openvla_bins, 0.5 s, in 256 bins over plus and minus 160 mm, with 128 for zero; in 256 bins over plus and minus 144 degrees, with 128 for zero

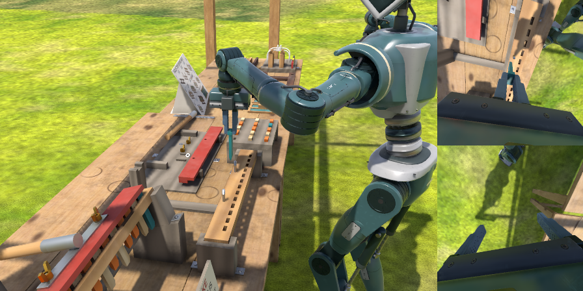R 636 -329 1678, 4 91 42, -99 9 -10, 110. L 35 -48 1162, 3 90 44, 97 7 -21, 13. Base. Camera 703, -3 -90 -43

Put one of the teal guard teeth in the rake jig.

128 128 128 128 128 128 255 120 178 26 128 128 128 18 128 128 128
